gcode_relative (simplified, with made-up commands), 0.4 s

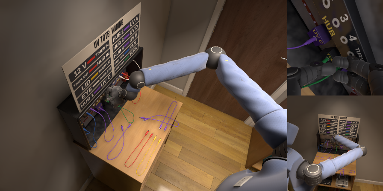R 945 -31 162, 67 10 -73, 72 -29 63, 0, tips 0 -9 159, 15 4 159, -15 7 160. Base. Camera 311 341 1132, 41 -45 -79, -68 -73 7

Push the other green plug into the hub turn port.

G91 G1 X-1.3 Y-0.4 Z-0.3
M100 (index) 0.0 1.3 0.0
